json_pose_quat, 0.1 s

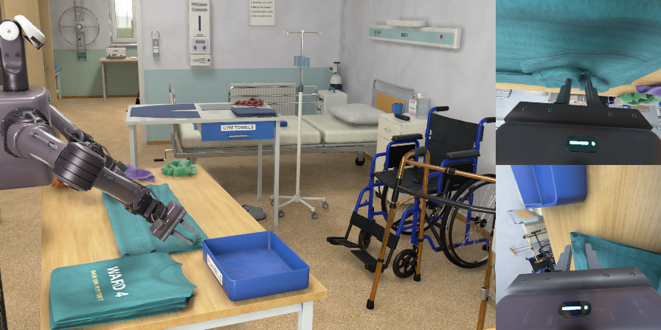R 512 -237 879, 76 0 -65, -65 0 -76, 26. L 417 267 888, 70 1 -71, -1 100 0, 26. Base. Camera 142 -1726 1530, 33 90 -27, 94 -34 0
{"right": {"position": [0.512, -0.237, 0.879], "rotation": [0.298, -0.642, 0.641, -0.297], "gripper": 0.026}, "left": {"position": [0.417, 0.267, 0.888], "rotation": [0.381, -0.003, 0.925, 0.003], "gripper": 0.026}, "base": [0.000, 0.000, 0.000]}

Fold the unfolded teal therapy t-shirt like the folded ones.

{"right": {"position": [0.503, -0.237, 0.879], "rotation": [0.290, -0.646, 0.644, -0.290]}, "left": {"position": [0.414, 0.266, 0.893], "rotation": [0.372, 0.001, 0.928, 0.001]}}
